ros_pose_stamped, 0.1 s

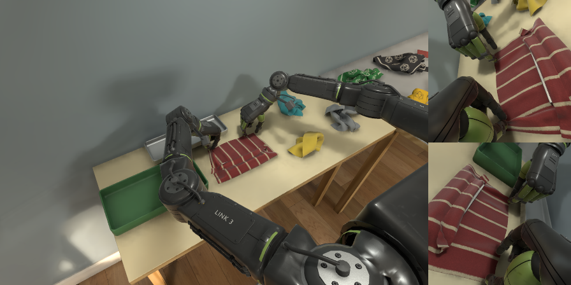R 599 -73 807, -2 1 -100, 17 99 1, 20, tips 15 23 124, 15 71 126, 6 44 74, -10 40 66, -22 39 59. L 608 100 807, 1 0 -100, -17 99 0, 0, tips 13 -41 122, 17 -53 124, 7 -45 63, -10 -43 56, -22 -41 51. Base. Camera 53 390 1515, 59 -32 -74, -50 -87 -2
right_pose: {position: {x: 0.5988, y: -0.0726, z: 0.8068}, orientation: {x: -0.083, y: -0.996, z: -0.005, w: 0.009}}
right_gripper: {position: 0.0195}
right_thumb: {thumb_x: 0.0149, thumb_y: 0.0226, thumb_z: 0.1244}
right_index: {index_x: 0.0151, index_y: 0.0707, index_z: 0.1259}
right_middle: {middle_x: 0.0062, middle_y: 0.0436, middle_z: 0.0741}
right_ring: {ring_x: -0.0098, ring_y: 0.0402, ring_z: 0.0661}
right_little: {little_x: -0.0216, little_y: 0.0389, little_z: 0.0591}
left_pose: {position: {x: 0.6081, y: 0.0999, z: 0.8069}, orientation: {x: -0.086, y: 0.996, z: -0.001, w: 0.003}}
left_gripper: {position: 0.0000}
left_thumb: {thumb_x: 0.0125, thumb_y: -0.0412, thumb_z: 0.1222}
left_index: {index_x: 0.0166, index_y: -0.0532, index_z: 0.1236}
left_middle: {middle_x: 0.0065, middle_y: -0.0448, middle_z: 0.0627}
left_ring: {ring_x: -0.0101, ring_y: -0.0434, ring_z: 0.0557}
left_little: {little_x: -0.0218, little_y: -0.0415, little_z: 0.0510}
base: {forward: 0.0000, left: 0.0000, turn_left: 0.000}

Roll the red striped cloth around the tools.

right_pose: {position: {x: 0.5994, y: -0.0730, z: 0.8024}, orientation: {x: -0.083, y: -0.996, z: -0.005, w: 0.009}}
right_gripper: {position: 0.0201}
right_thumb: {thumb_x: 0.0150, thumb_y: 0.0228, thumb_z: 0.1242}
right_index: {index_x: 0.0156, index_y: 0.0711, index_z: 0.1260}
right_middle: {middle_x: 0.0061, middle_y: 0.0435, middle_z: 0.0736}
right_ring: {ring_x: -0.0099, ring_y: 0.0402, ring_z: 0.0657}
right_little: {little_x: -0.0214, little_y: 0.0389, little_z: 0.0592}
left_pose: {position: {x: 0.6078, y: 0.0979, z: 0.8065}, orientation: {x: -0.086, y: 0.996, z: -0.001, w: -0.002}}
left_gripper: {position: 0.0001}
left_thumb: {thumb_x: 0.0176, thumb_y: -0.0623, thumb_z: 0.1129}
left_index: {index_x: 0.0206, index_y: -0.0325, index_z: 0.1133}
left_middle: {middle_x: 0.0065, middle_y: -0.0442, middle_z: 0.0634}
left_ring: {ring_x: -0.0102, ring_y: -0.0437, ring_z: 0.0554}
left_little: {little_x: -0.0214, little_y: -0.0414, little_z: 0.0513}
base: {forward: 0.0000, left: 0.0001, turn_left: 0.000}
